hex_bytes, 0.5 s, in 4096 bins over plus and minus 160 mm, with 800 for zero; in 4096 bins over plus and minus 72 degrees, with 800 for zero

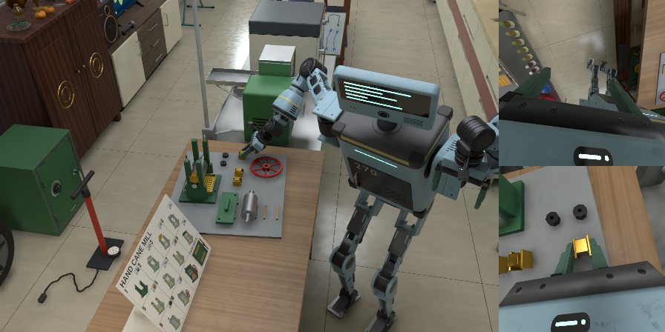R -72 1342 1817, -70 71 8, 11 0 99, 29. L 551 897 989, 0 100 0, -76 0 65, 110. Base. Camera 1390, -2 62 79, 100 3 0

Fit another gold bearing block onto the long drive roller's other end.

BC76F05C2800800800D4E800800800800800800000800800800
